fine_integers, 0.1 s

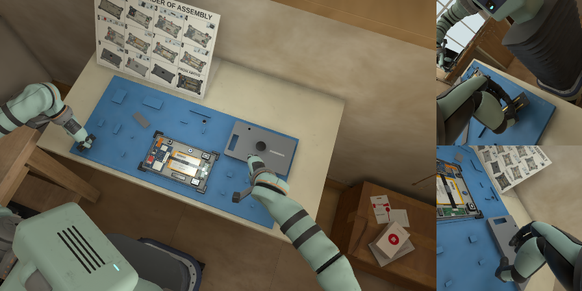R 492 -228 95, 0 0 -100, 91 42 0, 14, tips 14 21 91, 14 58 92, 5 36 62. L 407 302 31, 0 0 -100, 27 96 0, 0, tips 15 -33 91, 16 -45 92, 5 -37 54. Base. Camera 197 -206 996, 35 10 -93, 36 -93 3
49168,-22769,9517,16860,26472,-20,1388,1375,2075,9086,1408,5811,9156,479,3637,6211,40672,30220,3060,4355,31105,35,0,1453,-3286,9056,1561,-4532,9190,545,-3734,5354,0,0,0

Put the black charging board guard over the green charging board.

49181,-22784,9500,16855,26476,-16,1392,1378,2055,9087,1385,5810,9146,474,3640,6225,41302,26480,3413,3814,31185,28,26,1500,-3883,8755,1683,-3925,8792,546,-3736,5344,22,1,1
